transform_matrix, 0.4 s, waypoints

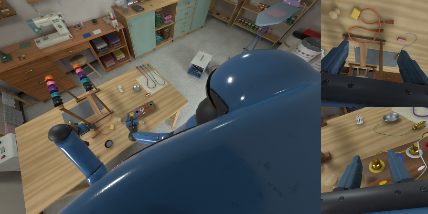R 533 -57 99, 89 -31 -34, -33 -94 1, 50. L 496 230 283, 34 0 -94, 0 100 0, 94. Camera 83 -37 937, 38 -28 -88, -59 -81 0
right matrix: 0.326 -0.328 0.887 0.533 -0.101 -0.945 -0.312 -0.057 0.940 0.012 -0.341 0.099; gripper: 0.050
left matrix: -0.939 0.004 0.345 0.496 0.003 1.000 -0.001 0.230 -0.345 0.000 -0.939 0.283; gripper: 0.094

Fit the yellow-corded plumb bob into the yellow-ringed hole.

right matrix: 0.330 -0.327 0.885 0.479 -0.104 -0.945 -0.310 -0.043 0.938 0.011 -0.346 0.141
left matrix: -0.938 0.003 0.345 0.496 0.003 1.000 -0.001 0.230 -0.345 0.000 -0.939 0.284
